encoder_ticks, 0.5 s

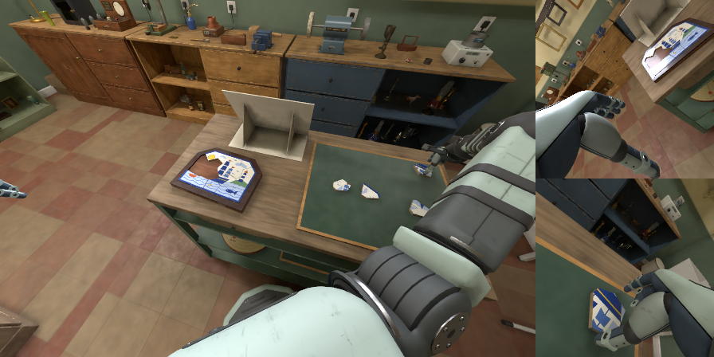R joints 146 56 -52 67 -7 -14 -5, 319 -775 44, 1 0 -100, 50 -87 0, 48, tips 12 -1 104, 13 80 105, 5 37 62, -8 34 55. L joints 169 71 47 99 80 -29 -88, 423 376 275, 1 0 -100, -87 50 -1, 81, tips 13 10 103, 18 -89 104, 3 -90 105, -11 -90 102. Torso joints 679. Base. Head -21 53. Camera 120 -28 565, 56 -22 -80, -37 -93 0
3707,2681,1455,2811,1963,1890,1995,48,12,-1,104,13,80,105,5,37,62,-8,34,55,3968,2857,2580,3180,2960,1718,1042,81,13,10,103,18,-89,104,3,-90,105,-11,-90,102,679,0,0,2048,1804,2647

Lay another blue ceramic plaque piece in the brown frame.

3672,2700,1486,2807,1968,1915,1990,46,13,-1,104,13,79,105,5,37,62,-8,34,55,3968,2857,2580,3180,2960,1718,1042,81,13,10,103,18,-89,104,3,-89,105,-11,-90,102,679,0,0,2048,1803,2647
